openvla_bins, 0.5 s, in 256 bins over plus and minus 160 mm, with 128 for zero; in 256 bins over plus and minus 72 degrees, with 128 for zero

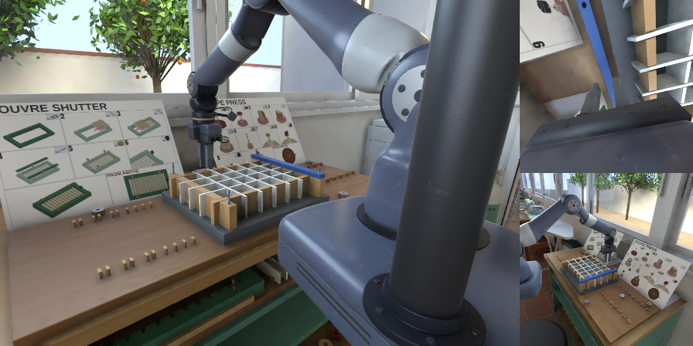R -159 -27 859, -1 96 29, 66 23 -72, 25. Base. Camera 317, 2 -96 -29

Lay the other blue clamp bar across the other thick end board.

128 137 130 128 128 128 58 128 128 128
